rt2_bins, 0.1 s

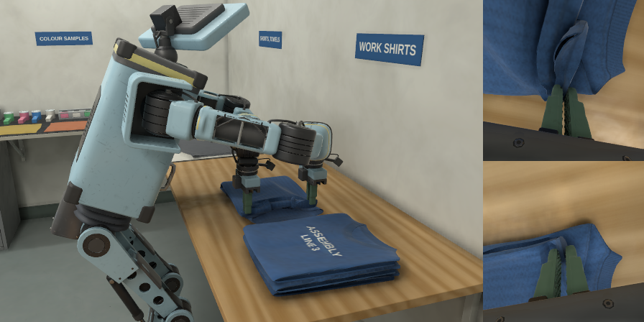R 540 -137 34, 1 1 -100, 0 -100 -1, 8. L 314 -140 34, -1 -1 -100, -1 -100 1, 5. Base. Camera -69 -1312 588, 28 91 -30, 95 -30 -1

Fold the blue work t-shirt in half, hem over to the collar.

0 128 128 128 128 128 128 190 128 128 128 128 128 128 190 128 128 128
